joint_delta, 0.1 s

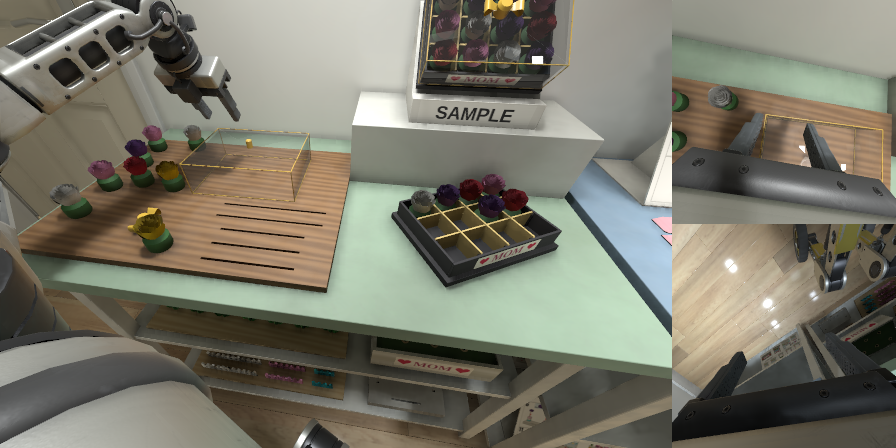R joints 134 105 -105 141 -74 115 -139, 221 -360 93, 0 0 -100, 0 100 0, 110. L joints 81 83 -63 84 -103 80 20, 478 567 125, 47 17 -87, 35 -94 0, 57. Torso joints 224. Base. Head 32 42. Camera 111 44 343, 62 39 -68, 53 -85 0

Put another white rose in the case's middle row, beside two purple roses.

L488501506401514473409503
